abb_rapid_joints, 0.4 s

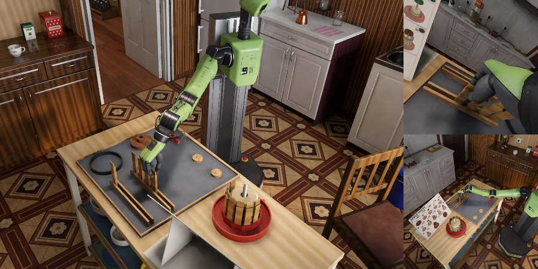R joints 61 42 46 -78 39, 607 -635 129, 11 0 -99, 35 -94 4, 0, tips 15 35 124, 17 55 126, 6 44 68, -10 40 60. Torso joints 607. Base. Camera 1635 -854 1093, -75 30 -59, 35 94 3
MoveAbsJ [61.3,41.9,45.9,-78.3,39.4], vmax, fine, tool0;
g_MoveTo 0.0;
Set_thumb [15.2,34.9,124.1];
Set_index [16.6,55.3,126.0];
Set_middle [6.4,43.9,67.6];
Set_ring [-9.8,40.1,59.9];
Set_torso [607.2];
Set_base [0.0,0.0,0.0];

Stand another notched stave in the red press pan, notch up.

MoveAbsJ [64.0,42.2,45.9,-80.2,37.7], vmax, fine, tool0;
g_MoveTo 0.3;
Set_thumb [15.4,41.0,122.6];
Set_index [17.1,48.5,123.8];
Set_middle [6.4,43.9,66.5];
Set_ring [-9.8,41.6,58.9];
